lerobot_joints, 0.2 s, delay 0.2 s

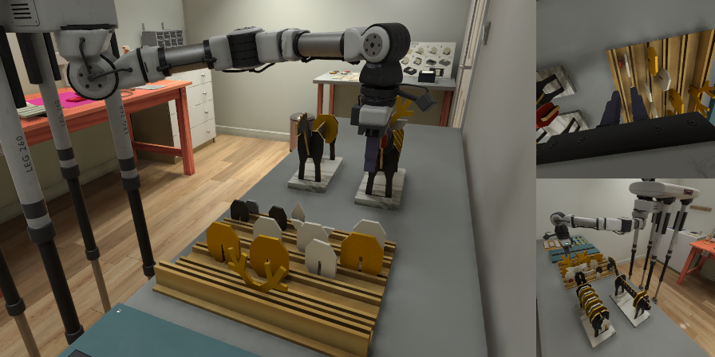R joints -37 97 90 66 83 94 -29, 875 50 222, -1 1 -100, 1 -100 -1, 18. Torso joints 675. Base. Camera 955 -640 493, -37 83 -41, 92 40 -2
{"j1.pos": -37.4, "j2.pos": 97.4, "j3.pos": 90.1, "j4.pos": 65.6, "j5.pos": 83.2, "j6.pos": 93.8, "j7.pos": -28.9, "grip.pos": 17, "t1.pos": 675.4, "forward.pos": 0.0, "left.pos": 0.0, "turn_left.pos": 0.0}

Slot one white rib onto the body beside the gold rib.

{"j1.pos": -35.0, "j2.pos": 91.5, "j3.pos": 94.1, "j4.pos": 63.1, "j5.pos": 87.1, "j6.pos": 87.5, "j7.pos": -28.4, "grip.pos": 17, "t1.pos": 675.5, "forward.pos": 0.2, "left.pos": 0.1, "turn_left.pos": 0.0}
